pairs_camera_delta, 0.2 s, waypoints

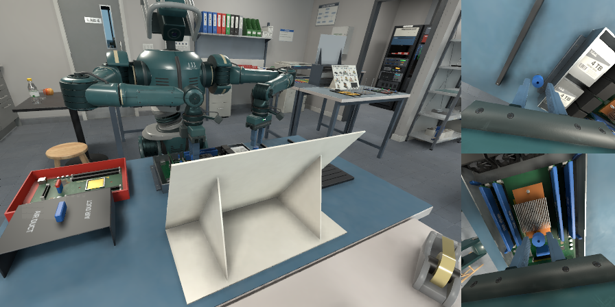R -129 8 776, -5 90 44, 43 42 -80, 33. L 110 -48 925, -6 89 45, -70 29 -65, 33. Base. Camera 419, 5 -89 -44

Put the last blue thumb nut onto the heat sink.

R: position x=+1 y=-1 z=-1 rotation rx=+1.4 ry=-25.3 rz=-12.5 | L: position x=+0 y=+0 z=+0 grip=-1 | base forward=+0 left=-1 turn_left=+0.0
